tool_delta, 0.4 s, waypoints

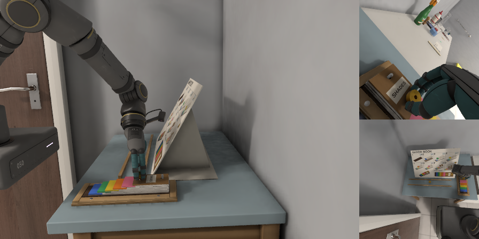R -106 264 629, 0 100 0, 9 0 -100, 18, tips 14 23 104, 21 53 106, 5 54 105. Base. Camera 1101, -1 20 98, 100 3 0

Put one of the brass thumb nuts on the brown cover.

R501500500500500472502t500499500i500501500m500501500 B500500500
